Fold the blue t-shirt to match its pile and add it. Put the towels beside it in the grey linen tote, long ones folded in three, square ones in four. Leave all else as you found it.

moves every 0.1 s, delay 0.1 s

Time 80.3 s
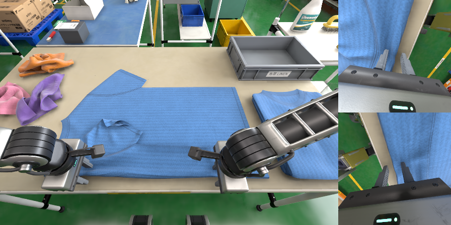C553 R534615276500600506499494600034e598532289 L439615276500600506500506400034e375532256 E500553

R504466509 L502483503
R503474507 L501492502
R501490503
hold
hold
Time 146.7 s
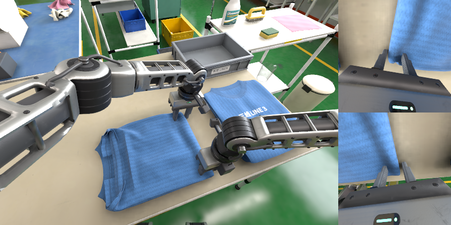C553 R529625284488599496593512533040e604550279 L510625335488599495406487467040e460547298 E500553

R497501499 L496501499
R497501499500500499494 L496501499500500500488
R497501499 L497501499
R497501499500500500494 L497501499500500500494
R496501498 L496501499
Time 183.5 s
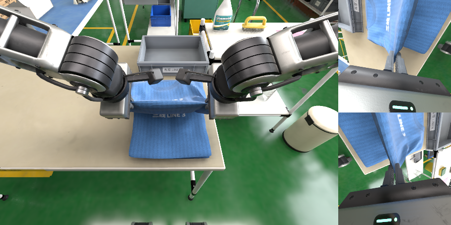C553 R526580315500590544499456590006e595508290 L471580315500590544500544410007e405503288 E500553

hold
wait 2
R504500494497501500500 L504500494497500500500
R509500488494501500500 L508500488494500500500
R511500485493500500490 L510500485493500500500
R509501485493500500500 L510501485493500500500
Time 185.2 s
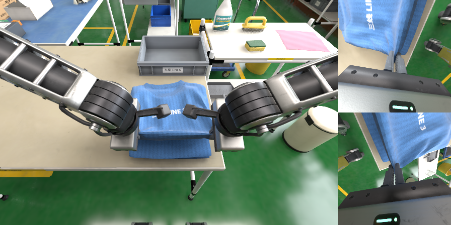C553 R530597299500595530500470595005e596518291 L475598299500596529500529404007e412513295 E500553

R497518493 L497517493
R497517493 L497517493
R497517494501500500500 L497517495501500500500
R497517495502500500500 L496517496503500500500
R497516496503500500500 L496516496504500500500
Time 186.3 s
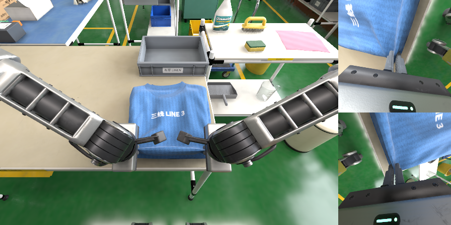C553 R528611295500594534500466594005e591529294 L473611295500594534500534406007e413524297 E500553

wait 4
R500500500
R500501501 L499502501
R499504503 L499504502
R499506502500500500519 L499505501500500500517
R499504497 L500504497
R500501493500500500525 L500502493500500500515
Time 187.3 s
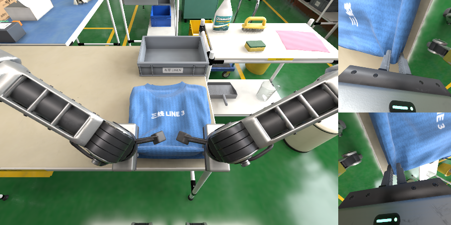C553 R527613295500594534499466594024e590530295 L472613295500594534500534406024e413526296 E500553

R500498492 L500499492
R501494494498500500500 L499494495498500500500
R504487499494500500500e502496500 L497486499494500500500e493482497
R506481503491500500500e512477494 L494480502491500500500e488474492
R507478504490500500500 L494478504490500500500e485473490
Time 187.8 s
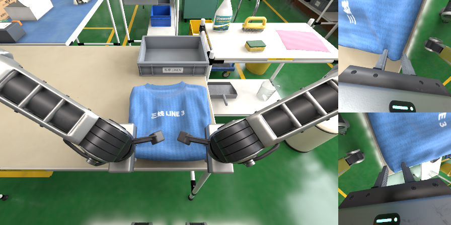C553 R529607293500596527499473596036e593525293 L471607293500596527500527404036e410519295 E500553

R511478507490500500500 L489479507490500500500
R522481511491500500500 L478482512492500500500
R531483516493500501500 L469483516493500500500
R535484517494500500500 L465484517493500500500e462498469
R536484517493500500500 L465484518493500500500e465502469
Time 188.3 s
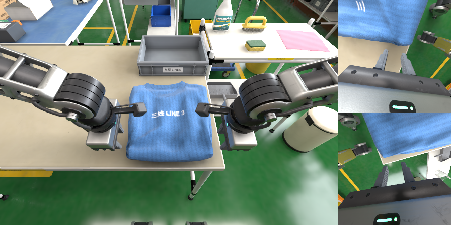C553 R541597299500599513500487599036e607515281 L459597299500599513500513401036e394511283 E500553

R535484518493500500500 L464485518493500500500
R535485518493500500500 L465484518493500501500
R536485518493500499500 L465484518493500501500
R529487514495500499500 L471487514495501500500
R515493507 L485494507
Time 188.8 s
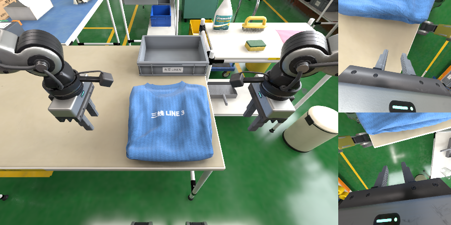C553 R559589308500600501500499600036e617514269 L441589308501600501500501400036e383511270 E500553

L496499502499500501500
hold
hold
hold
R494507516500500500505e488497516 L503507516500500500505
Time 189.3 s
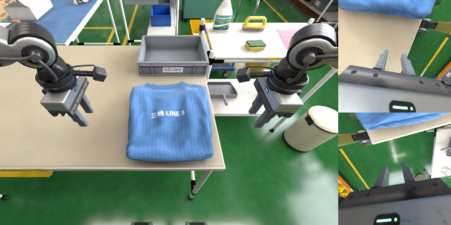C553 R560589309500600500500500600036e617514269 L440589309500600500500500400036e383511270 E500553

R490514532500500500510 L507514533500500500510
R487518539 L509517542
R487517538500500500505 L509516541500500500505e524506527
R487515537 L509516540501500500500e526506526
R487516539500500500505 L509516540501500500506
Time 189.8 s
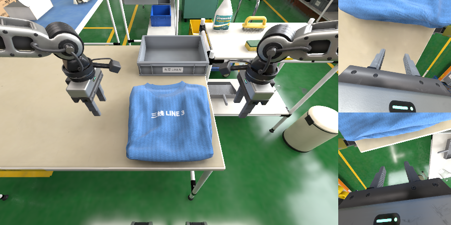C553 R554597327500600500500500600051e604515284 L444597328500600499500499400051e395514284 E500553

R488517539 L509517541
R488516538501500500506 L509516541501500500505
R487516538 L509516540
R488517535 L508517537
R491521523 L506522524
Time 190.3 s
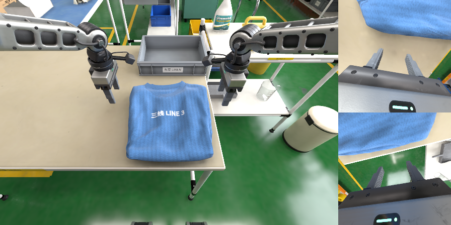C553 R547606347500600500500500600062e589523295 L449606349500600500500500400062e410522295 E500553

R495526510 L505526510
R498528502 L504527503
R497527501 L505526502
R492517501 L509517501
R487506501 L514506500
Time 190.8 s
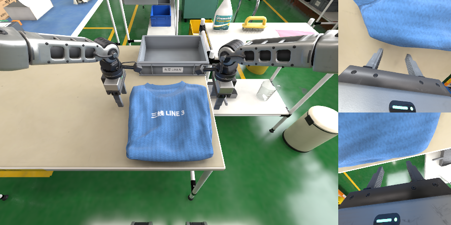C553 R544618350500600500500500600062e582532298 L452618352500600500500500400062e417531298 E500553

R486500501e490499504 L516500500
R485500500e489498504 L516500500
R485499500 L516500500
R485499499 L516499500
R489499500 L513498499
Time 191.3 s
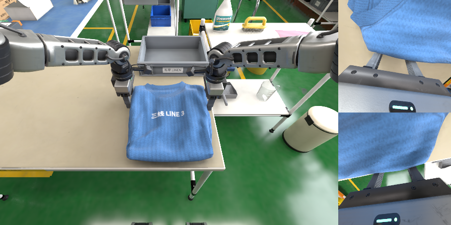C553 R537619350501600500500500600062e577532300 L460619353499600500501500400063e423532300 E500553

R490497500500500501500 L511497499
R487495501500500502497 L512496499
R485494501500500502509 L513495499
L513497498
R487497500501501504500
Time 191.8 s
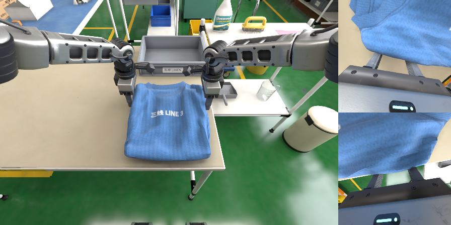C553 R535617350504600500499500600062e575531301 L461617353497600501502501400062e424531300 E500553

R489500500
hold
L506504498499501498500
hold
L501504499
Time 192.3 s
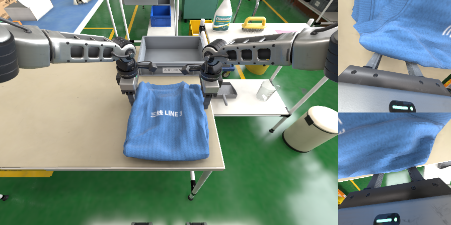C553 R534617350502600500499500600062e575531301 L463616353499600501500501400062e424531301 E500553

hold
hold
R502502500 L494503498
R509501500 L487503498
R516500500 L481502499
R519498500 L479501499
